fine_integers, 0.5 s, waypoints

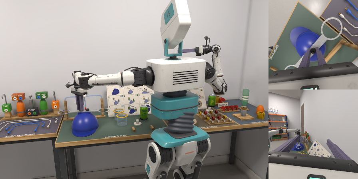R 349 -235 552, 58 81 -7, 81 -58 -7, 128. L 514 513 146, 0 0 -100, 85 53 0, 25. Base. Camera -1049 713 693, 89 -37 -26, -38 -92 -1
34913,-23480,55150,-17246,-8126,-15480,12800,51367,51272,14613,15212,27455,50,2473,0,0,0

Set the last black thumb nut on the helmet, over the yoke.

34966,-23442,55158,-17254,-8127,-15475,12800,51382,51288,14406,27927,14299,27,33,-18,0,-2
